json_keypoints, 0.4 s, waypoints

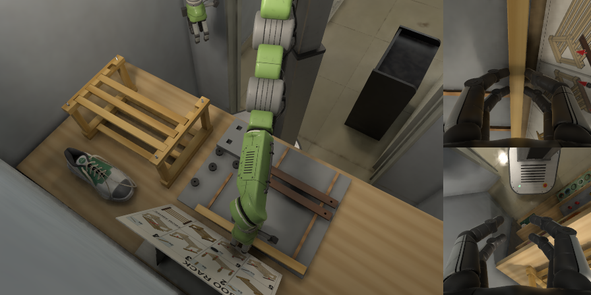R 222 -154 145, 0 0 -100, 0 100 0, 42, tips 18 -29 147, 18 29 147, -18 29 147, -18 -28 147. L 323 633 29, -1 1 -100, 78 62 0, 20, tips 18 17 146, 18 -18 146, -18 -18 146, -18 18 146. Base. Camera 436 849 1024, -13 -48 -87, -94 33 -4
{"right": {"points": [221.3, -154.3, 265.1, 221.6, -185.3, 145.1, 221.5, -123.4, 145.1], "thumb": [18.4, -29.1, 147.0], "index": [18.4, 28.8, 146.6], "middle": [-18.4, 28.8, 146.8], "ring": [-18.4, -28.5, 146.7]}, "left": {"points": [324.3, 631.9, 148.7, 339.0, 645.5, 28.7, 307.8, 620.6, 28.7], "thumb": [18.5, 17.4, 145.8], "index": [18.4, -18.5, 145.7], "middle": [-18.4, -18.1, 146.1], "ring": [-18.4, 17.8, 146.0]}, "base": [0.0, 0.0, 0.000]}

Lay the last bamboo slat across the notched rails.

{"right": {"points": [221.5, -154.9, 265.1, 221.3, -185.9, 145.1, 221.3, -124.0, 145.0], "index": [18.4, 29.6, 146.6], "middle": [-18.4, 28.6, 146.9], "ring": [-18.4, -28.1, 146.8]}, "left": {"points": [325.5, 629.7, 204.4, 334.1, 637.3, 84.3, 314.7, 621.8, 84.5], "thumb": [18.5, 1.4, 138.8], "index": [18.4, 5.0, 135.2], "middle": [-18.4, 6.0, 135.0], "ring": [-18.4, -6.6, 134.6]}, "base": [0.0, 0.1, -0.001]}
